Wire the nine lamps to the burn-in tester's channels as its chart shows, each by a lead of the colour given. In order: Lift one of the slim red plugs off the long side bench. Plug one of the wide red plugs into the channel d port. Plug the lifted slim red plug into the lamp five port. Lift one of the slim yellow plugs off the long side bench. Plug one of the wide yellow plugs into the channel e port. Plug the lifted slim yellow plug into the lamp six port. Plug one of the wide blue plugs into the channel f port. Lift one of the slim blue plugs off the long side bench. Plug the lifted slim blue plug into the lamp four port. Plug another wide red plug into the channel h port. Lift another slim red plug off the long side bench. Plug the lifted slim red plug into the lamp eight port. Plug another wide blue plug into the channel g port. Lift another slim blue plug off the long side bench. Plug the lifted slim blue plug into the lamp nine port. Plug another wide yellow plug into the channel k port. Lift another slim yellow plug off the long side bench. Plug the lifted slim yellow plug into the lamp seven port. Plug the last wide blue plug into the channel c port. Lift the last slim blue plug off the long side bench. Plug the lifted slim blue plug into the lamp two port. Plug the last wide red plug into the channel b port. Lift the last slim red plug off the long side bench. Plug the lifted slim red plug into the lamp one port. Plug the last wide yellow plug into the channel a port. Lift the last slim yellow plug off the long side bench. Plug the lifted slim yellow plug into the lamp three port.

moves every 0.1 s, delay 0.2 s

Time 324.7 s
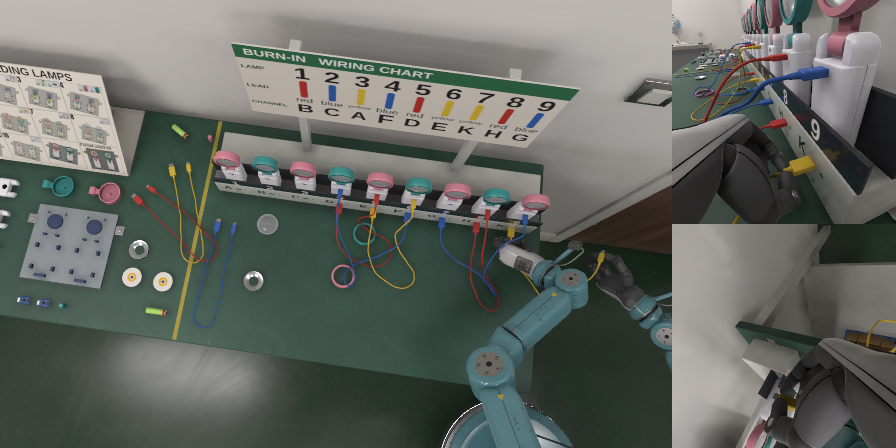C576 R659807303451456575460588525002t518534606i518557608m507544567e717807193 L615833317510579561599500484000t518462605i519449607m507455563e584786235

L500500502
L500500501
Lt501494497i501505496m500500502
Lt500505500i499492500m500501507
Lt500511502i498483501
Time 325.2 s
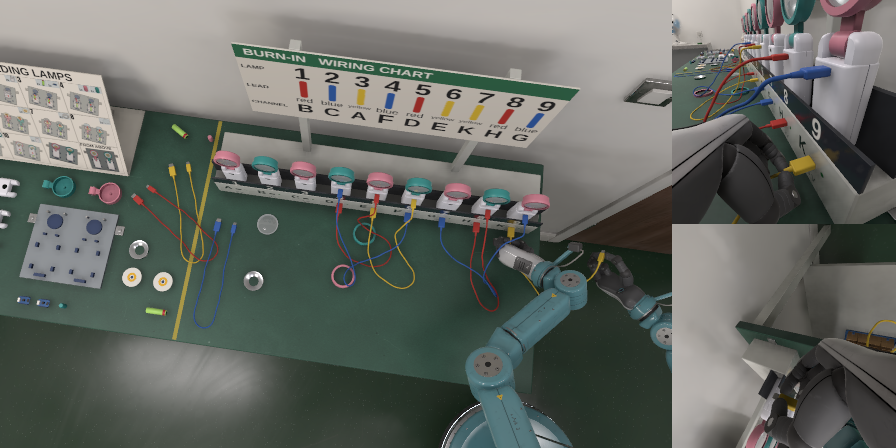C576 R659807303451456575460588525002t518534606i518557608m507544567e717807193 L615833317510579561599500484000t518462605i519449607m507455563e583786235

Lt500512503i498482502m499501508
Lt499510503i498488501m499500506
Lt499504500i499496500m500499506
Lm500499504
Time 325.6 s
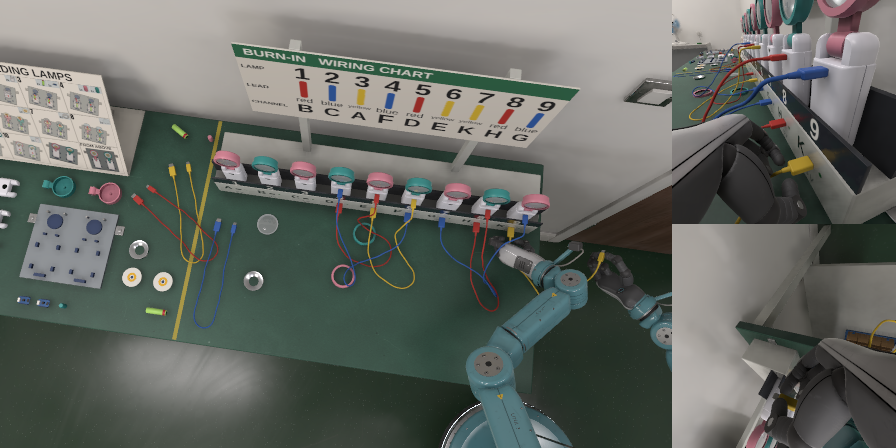C576 R660807303451456575460588525002t518534606i518557608m507544567e717807193 L615833318510579561599500484015t517474607i517431608m506457572e584786235

Lt500500499i500501500
hold
hold
R505500499499501500500 L499499498
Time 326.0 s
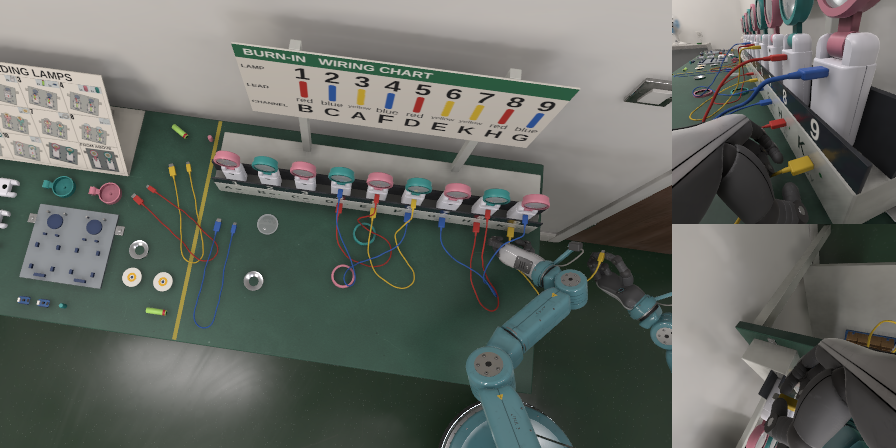C576 R659807303451456575460588525002t518534606i518557608m507544567e717807193 L615833317510579561599500484017t517475607i517431608m506456575e584786235

R512500498 L499496496
R521500496498502500500 L499489490500500499500
R527500496496503500500 L500482483500500498500t500497500i500503500m500500499
R524500496 L505478473500501495500t501495500i501505500
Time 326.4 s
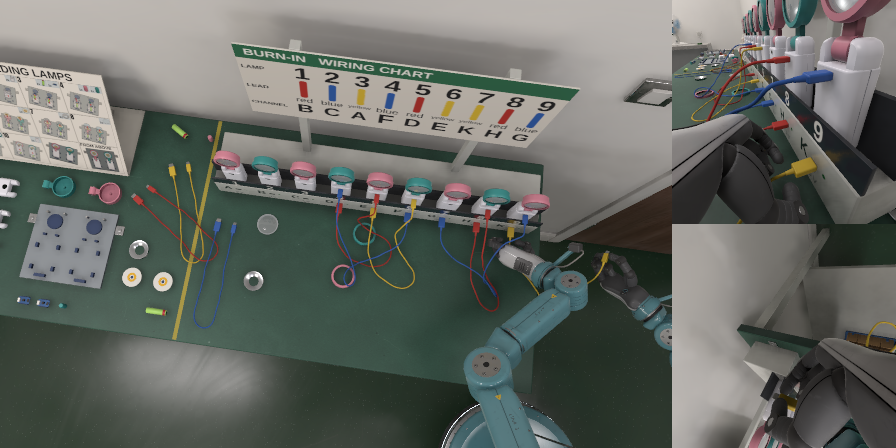C576 R663807303452457576460589524002t518534606i518557608m507544567e718807192 L615832316510579561599500484017t517475607i517431608m506456576e583786235

R516500497498501500500 L511477464499502490500t500498500i500501500e477502492
R508500498 L519479457497502484500t500498499i500502499m500500498e479505489
R503500500 L525481454496502480500t500501500i500502500m500500499e485509487
L531482460496503477500t500502500i500501500e492510487
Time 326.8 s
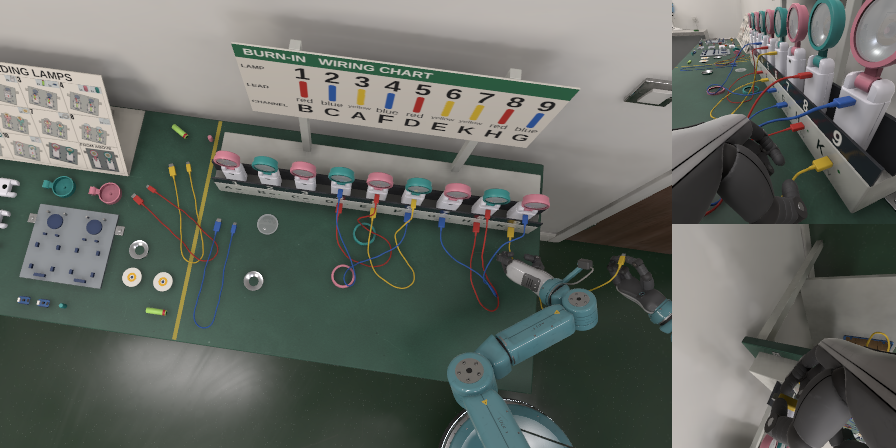C576 R672807301454461579461590521002t518534606i518557608m507544567e723809188 L620821301523577560597485482012t517472606i517434608m506456574e572787231

L534482468497503475500t500499499i500503499m500500499e497510489
L537482476496503474500t500499500i500501500m500500501e503510492
L540482483496504474500t500497499i500503499m500500499e509512493
L542482492496504474500t500499501i500500501m500500501e518516490
